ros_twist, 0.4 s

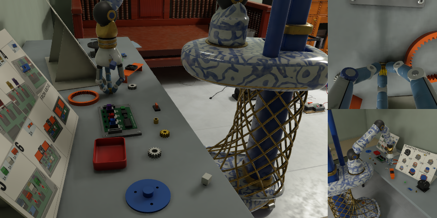R 477 169 24, -1 -1 -100, 98 -18 0, 10, tips 0 -11 147, 12 8 147, -12 7 146. Base. Camera 290 1082 427, 0 -89 -46, -100 -1 3

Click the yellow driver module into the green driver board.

twist: {linear: {x: 0.000, y: 0.000, z: 0.032}, angular: {x: 0.00, y: 0.00, z: 0.00}}
gripper: {position: 0.000}
thumb: {thumb_x: 0.000, thumb_y: -0.008, thumb_z: 0.004}
index: {index_x: 0.007, index_y: 0.003, index_z: 0.004}
middle: {middle_x: -0.008, middle_y: 0.004, middle_z: 0.005}
cmd_vel: {linear: {x: 0.000, y: 0.000}, angular: {z: 0.000}}
